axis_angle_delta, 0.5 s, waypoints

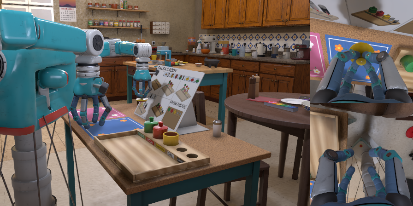R 350 -247 960, 1 1 -100, -100 0 -1, 43, tips 0 -28 123, 28 0 123, 0 28 123, -29 0 123. L 381 356 920, -1 0 -100, 100 1 -1, 10, tips 0 12 123, 12 0 123, 0 -12 123, -12 0 123. Base. Camera 631 -985 1183, -14 97 -21, 99 14 1

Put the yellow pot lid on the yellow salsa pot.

right position: 0.0 0.0 0.0; gripper: 4.3; thumb: 0.0 0.0 0.0; index: 0.0 0.0 0.0; middle: 0.0 0.0 0.0; ring: 0.0 0.0 0.0
left position: 8.8 -17.1 -0.1; rotation: 0.01 -0.03 -1.00 5.7; gripper: 0.0; thumb: 0.0 -1.1 -0.6; index: -1.6 0.0 -0.9; middle: 0.0 1.7 -1.0; ring: 1.7 0.0 -1.0
base: 0.0 0.0 0.0
